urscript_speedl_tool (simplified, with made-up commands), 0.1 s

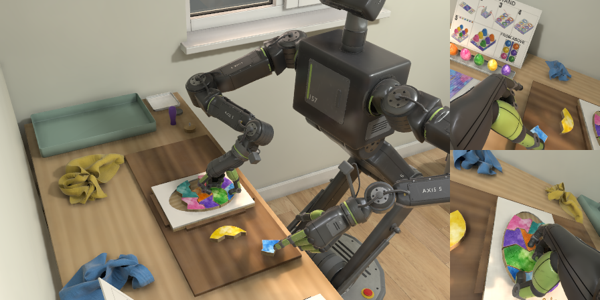R -11 920 1066, -1 99 -14, -100 -2 -3, 31, tips 16 15 107, 16 78 107, 6 44 74, -10 40 66, -21 39 59. L 156 821 822, -66 61 43, 54 -1 84, 70, tips 15 12 123, 15 -104 124, 6 -43 74, -10 -40 66, -22 -39 59. Base. Camera 953, 0 58 81, 100 0 0

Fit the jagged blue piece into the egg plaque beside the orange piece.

right: speedl(in_tool([0.035, 0.014, -0.116, 0.00, 0.00, 0.00]), a=5)
right: rq_move(174)
right: set_thumb([0.000, 0.000, 0.000])
right: set_index([0.000, 0.000, 0.000])
right: set_middle([0.000, 0.000, 0.000])
right: set_ring([0.000, 0.000, 0.000])
right: set_little([0.000, 0.000, 0.000])
left: speedl(in_tool([-0.003, -0.002, 0.009, 0.02, -0.09, -0.04]), a=5)
left: rq_move(73)
left: set_thumb([0.000, -0.032, 0.002])
left: set_index([-0.002, 0.020, 0.006])
left: set_middle([0.000, 0.000, 0.000])
left: set_ring([0.000, 0.000, 0.000])
left: set_little([0.000, 0.000, 0.000])
set_base([0.000, 0.000, 0.00])
